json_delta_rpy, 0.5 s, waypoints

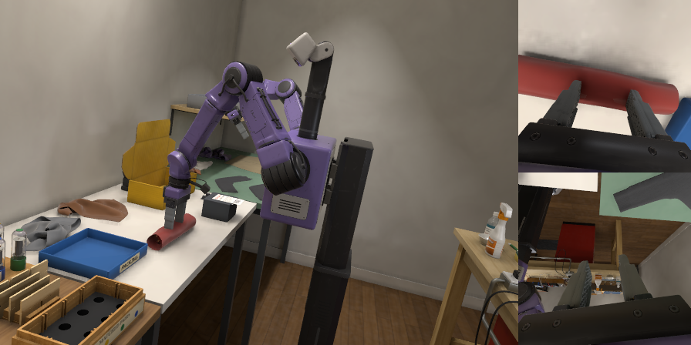R 381 -513 298, -65 -4 -76, 22 -96 -14, 40. L 415 110 60, 0 0 -100, 3 100 0, 65. Base. Camera -79 1309 554, 19 -96 -22, -96 -23 17

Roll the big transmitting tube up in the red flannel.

{"right": {"position": {"x": 0.6, "y": 0.3, "z": 0.1}}, "left": {"position": {"x": 24.8, "y": -0.6, "z": -1.8}, "rotation": {"roll": 0.1, "pitch": 0.1, "yaw": 0.1}}}
